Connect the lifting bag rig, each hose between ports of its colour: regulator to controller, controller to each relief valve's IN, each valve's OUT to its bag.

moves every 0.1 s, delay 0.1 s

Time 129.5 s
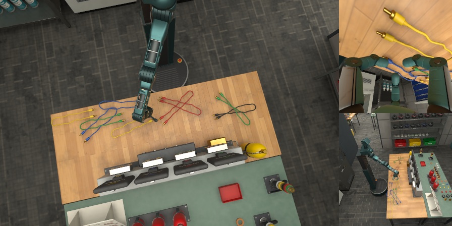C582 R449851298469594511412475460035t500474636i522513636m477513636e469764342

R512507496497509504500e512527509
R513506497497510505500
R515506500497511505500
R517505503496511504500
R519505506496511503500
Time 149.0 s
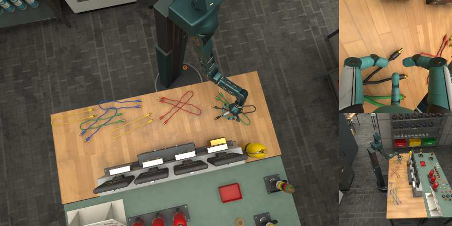C582 R601858295445579471425469559035t500474636i522513637m478513636e568809363

R486521492499501502500
R484523491499501503500
R486519492499500502500
R490513495499500501500
R494508498
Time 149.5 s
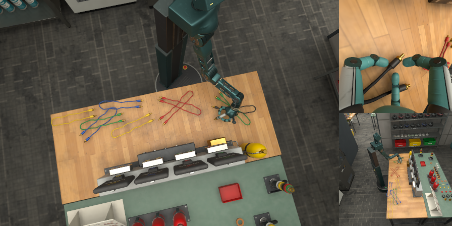C582 R595867291442576471427468560035t500474636i522513637m478513636e566809363

R498504499
hold
R499501500500500501500t500500501m500500501
hold
hold
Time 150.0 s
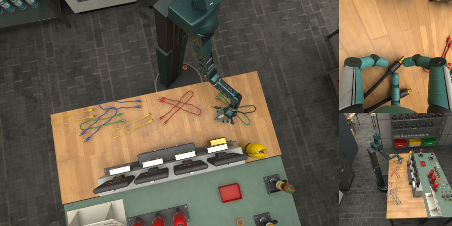C582 R594869291442576470427468560035t500474636i522513637m478513636e566809362

R500502500t500503500i497498500m502499500
R500503500t500508500i493496500m507496500
Rt500503500i497498500m503498500
R499504500t500502499i497498498m504498498
Rt500504498i494497496m506496496
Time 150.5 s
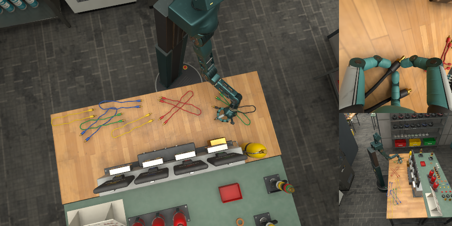C582 R594869291442576470427468560025t500480636i518510637m482511636e566809362

R499504500t500505497i492496495m508496495
Rm506496497
R499502500t500504498m506497497
R499499500t500505498i498499500
R499495500m506496497
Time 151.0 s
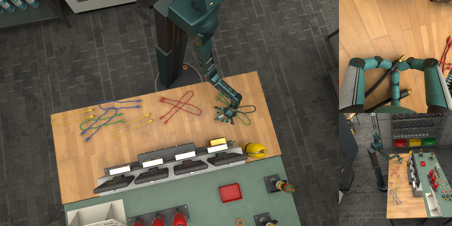C582 R594869291442576470427468560016t500482635i511506632m485509634e566809362

R500489500i501500502m506497498
R500485501t500504498i502501502m504497498
R500486501m504497497
R500488500m505496496
R501487499t500505497i499500500m506496496
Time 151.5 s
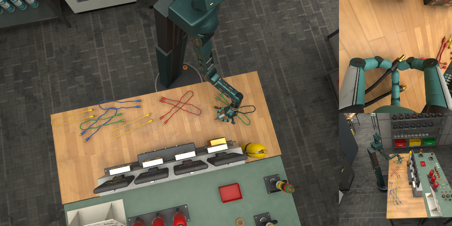C582 R593864291442576470427467560016t500482636i512507633m485509636e566810363

R500486500i498499500m506495496
R500490500m507495495
R500496500m507495495
hold
hold
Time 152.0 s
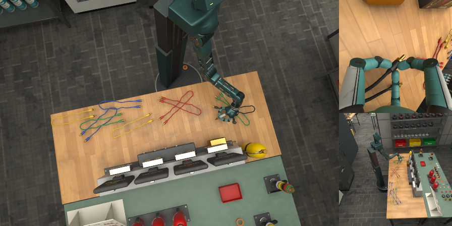C582 R593859291442576470427467560016t500482636i512507634m485509636e565810363

R492495500500494501500
R484489499499488501500t500506496i497498499m508494494
R475485498499483502500i498499499m508494494
R468483496498479503500i499499500m508494494
R465486493498478503500t500507495i500500501m508494493
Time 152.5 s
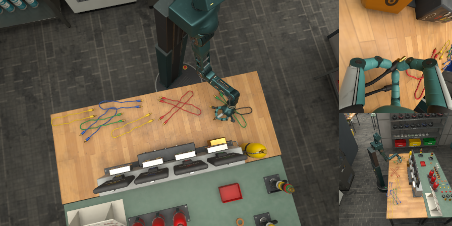C582 R586854289447574458417466545015t500482636i510506632m485509636e558813368

R465490490499480503500m508494493
R466493488499481503500i501500502m508494493
R466497486498482502500m508493493
R465499485498484502500m508493493
R464500485498485502500m508493493
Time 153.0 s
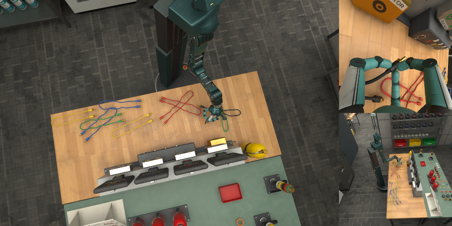C582 R567850283463570439408464514015t500482636i510506632m485509636e545816378

R465500485497485502500m508493493
R466501485496486501500m508493493
R467502484495486501500m508493493
R468502483495485502500i501500502m508493493
R471504482494484502500m508492493
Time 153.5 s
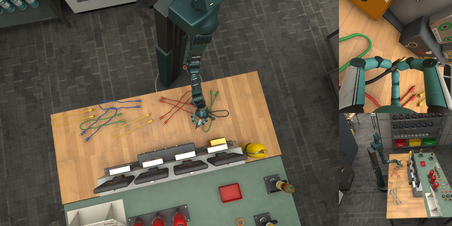C582 R549850274480565426408462491015t500482636i511506633m485509636e541816380

R473507480494484502500m508492492
R474510476494483502500m508492492
R476514474494483501500t500506496i502501502m507493494
R479518473494483500500t500505497i503501502m505494495
R481519473495484500500t500505496i501501501m507493494
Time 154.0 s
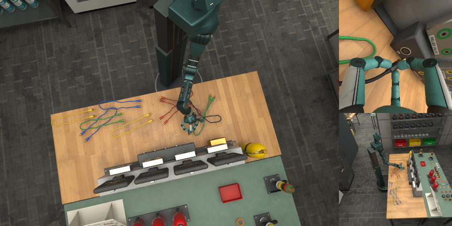C582 R535856261503555417415458469017t500482636i512507635m484509636e536815369

R486514479496487500500t500506496i499499500m508493493
R491509487497491499500t500507495i498499498m508492492
R496505495t500506496i499499500m507493494
Rt500505497i500500501m506494495
R500500500t500505496i500500501m507493494
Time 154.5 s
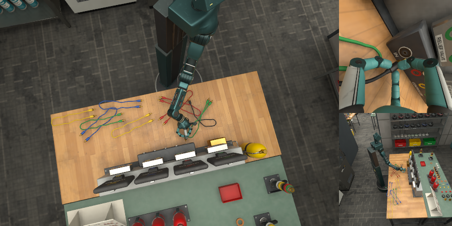C582 R530862253518550415421457457017t500482636i512507635m484509636e529810354

Rt500506496i499499500m508492493
R500500500500499500500i498499499m508492493
Rm508492493
Rm508492493
R500499500m508492493
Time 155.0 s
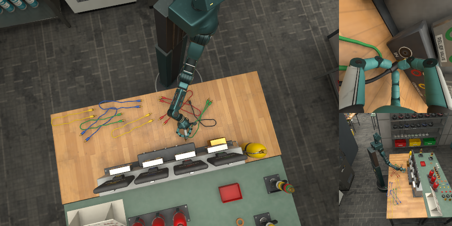C582 R530862253519550416421457457017t500482636i512507635m484509636e528810354

R499498502500496501500m508492493
R498497503501491502500m508492493
R498498501502487503500t500505496i501500500m507493494
R498500498502486503500t500504497i502501501m506494495
R499502497502488503500m507493494
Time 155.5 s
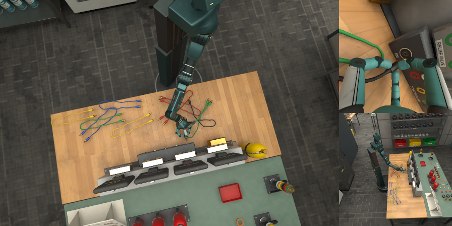C582 R530861254529552420429455445017t500482636i512507634m484509636e526808351

R501503498501490503500m506494495
Rm506494495
R501501500t500505496i499500500m507493494
Rt500506496i498499499m508493494
Ri497498499m508492493
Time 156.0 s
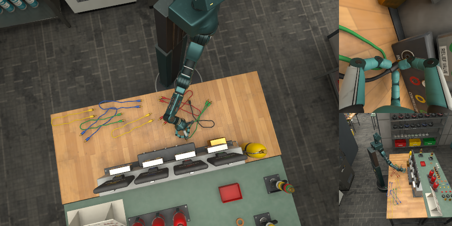C582 R530862253536554424437454437018t500482636i513508635m484509635e523804344

R500500499501499500500m508492493
R501500495503499499500m508492493
R502500491504499499500m508492493
R502500492503499500500m508492493
R501500495i499500500m508492493
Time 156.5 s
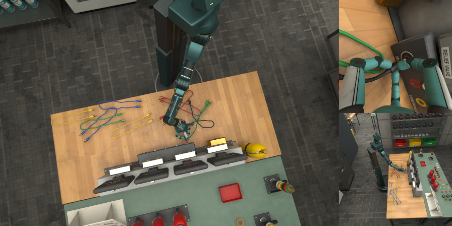C582 R531862250537557427438457435016t500482636i512507634m484509635e522801340

R500500496m508492493
R501499496m508492493
R501496496499500500500m508492494
R501493497498499500500m508492493
R502493499495498499500t500505497i501501501m507493494
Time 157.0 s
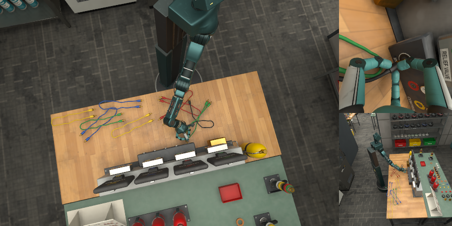C582 R531861249538556426438456435016t500482636i511507634m484509636e522799337

R502493500492498498500i497498497m507494494
R501495500490498498500t500506497m508493494
R500497499489498498500m509493494
R500499499493498498500m509493494
Rm509493493
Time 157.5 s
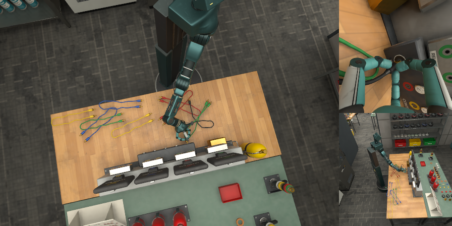C582 R532859248542543420438449440015t500482636i509505632m483510636e521801340

Rt500506496m509493493
Rm509493493
Rt500509494i497498498m513490490
R501497500t500516488i488493490m522485480
R501494500t500523480i480489479m529481467
R501495499i484491483m530481466
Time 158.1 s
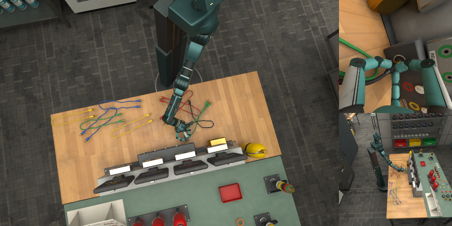C582 R532858248542543420438449440012t500482636i505503629m483510636e521801340

R502497497500499500500t500521482i491495494m528482470
R502497496t500518485i501500505m526484475
R503498494t500519487i503502509m526485480
R503498493t500516490i506503511m523487485
R503498493t500513492i509505512m519489489
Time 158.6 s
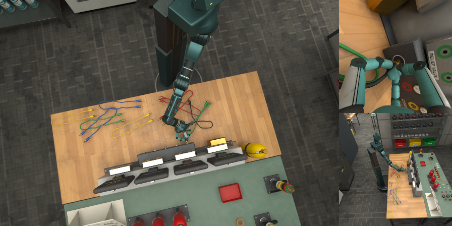C582 R532858248543543421439449439013t500484637i493496619m483510636e521800339

Rt500510495i511506513m516491493
R502498494t500508495i512507513m513492494
Rt500507496i511507512m512493494
Rt500507496i510506510m511494494
Rt500506496i509505510m510494494
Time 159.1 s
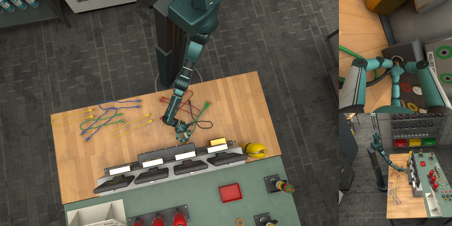C582 R532857247543543421439449439008t500484639i499499625m483510640e521800339

Rt500505497i507504507m509495495
Rt500504498i502501502m507496497
R500499500500500500500t500501500i498499499m503499499
R499499502t500499500i497498497m499500500
R499500502t500498500i499499497
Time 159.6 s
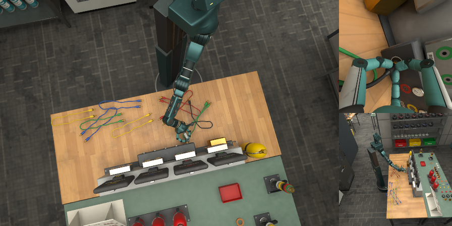C582 R532857247543543421439449439014t500484638i508504635m482510640e521800338

R499502502500501500500t500498499i501500498m498501499
R499504506496508502500t500498499i502501499m497502499
R500505510492515505500t500495499i507504501m495503499
R501505512490518506500t500493498i512507503m495503498
R500503511490518506500i511507504m499501498
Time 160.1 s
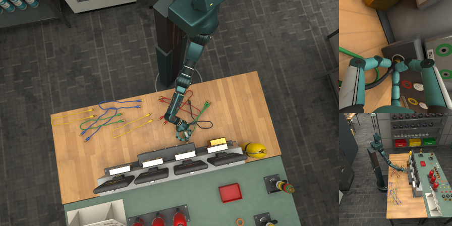C582 R532858248532540414434444450019t500480638i508505632m479512639e525806348

R500502507494512503500t500498499i508505503m501499498
R500501502497504501500t500501500
Ri502501501
hold
Rt500504500i499499501m503499500
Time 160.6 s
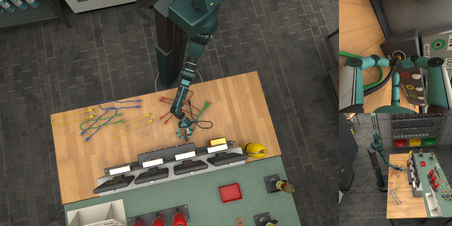C582 R531859251514532406430436468031t500475637i519511636m479512637e532812360

Rt500505500i496498501m504497500
Rt500505500
Rt500504500i496497500m505497500
Rt500504500i495497500m505497500
Rt500504500i495497500
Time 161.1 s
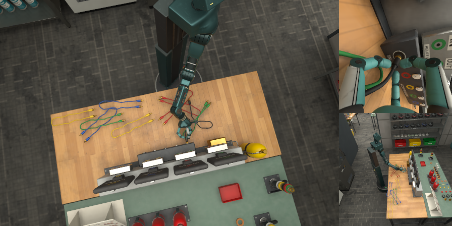C582 R531859251514532406430436468021t500481637i516509637m483510637e531812360

Rt500504500i495497500m505497500
Rt500504500i495497500m505497500
Rt500504500i495497500m505497500
Rt500505500i495497500m505497500
R500500500t500505499i499500499m505497499
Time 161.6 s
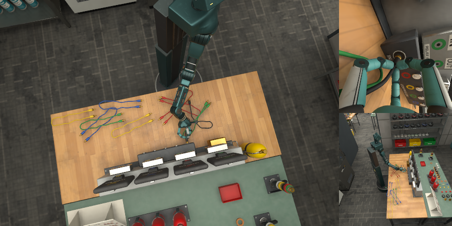C582 R531859251514532406430436468008t500487637i510506637m489506637e532812360

Rt500506499m506496499
Rt500501498m507496498
Rm504497498
Rt500513490i486492488m516491486
Rt500523481i475486474m526485471
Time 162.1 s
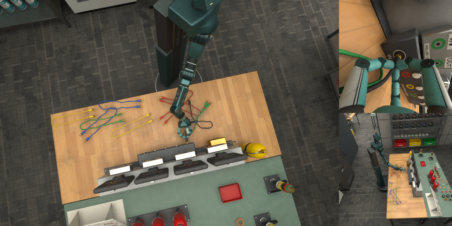C582 R531859252514532406430436468006t500488638i509505637m490506639e532812360

Rt500528472i471483463m532482456
R501500497i474485468m532482458
R502500495t500524476
R502500492t500523478
R502500489
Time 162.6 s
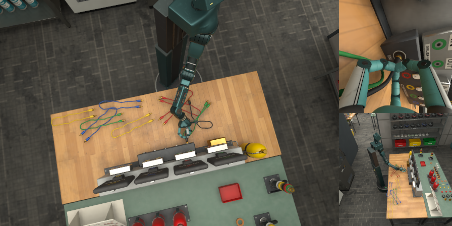C582 R531859251514532406430436468000t500493634i504502632m491505637e531812359

R502500486
R502500485
R502501488m532482460
Rt500523479
hold
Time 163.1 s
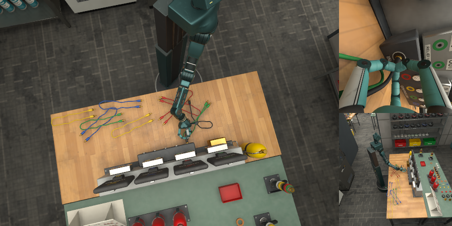C582 R531859250514532406430436468000t500493634i504502632m491505636e531811357

hold
R501500494
R500500499
R499500501
R499500502501500500500
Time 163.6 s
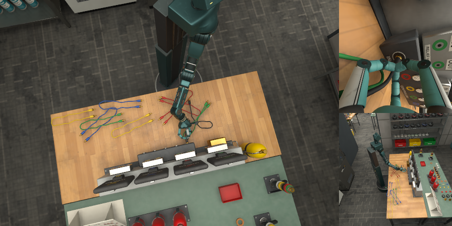C582 R531859250514532406430436468000t500493634i504502633m491505637e531811358

R500500501t500523478
Rt500521481i476486472m530483464
Rt500519484i479488477m527484470
Rt500516488i482490483m524486476
Rt500513491i486492487m520488481
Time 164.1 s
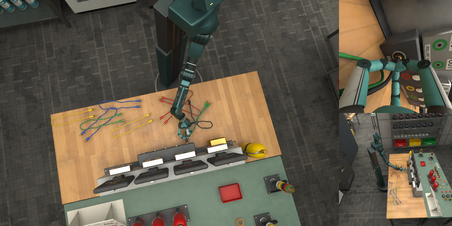C582 R531859250514533407430436467000t500492635i504502634m491505637e531812358

Rt500512492i487493489m519489483
Rt500514490i485492486m521488480
Rt500516487i483490482m523486476
Rt500519484i480488477m526485471
Rt500520483i478488475m527484469
Rt500515490i483490484m522487478
Rt500494508i504502506m502499502
Rt500471516i529517517m476514514
Rt500462516i537521517m468519514
Rt500462510i540523513m462522512
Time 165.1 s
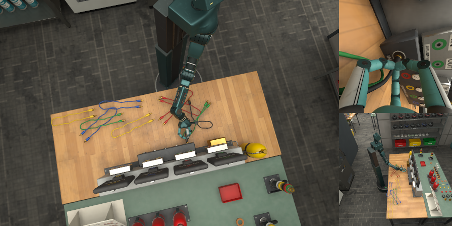C582 R531859251514532406430436467006t500486642i507504639m490506641e531812359

R501499492t500480503i541524511m480511504
Rt500493500i526515504m495503500
Rt500502500i502501500
Rt500504500i495497500
Rt500503500i493496500m502499500
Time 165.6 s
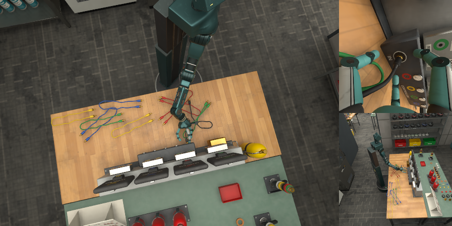C582 R531860250514533407430436467085t500450652i547527653m458524652e531812358

hold
hold
hold
hold
R500497504
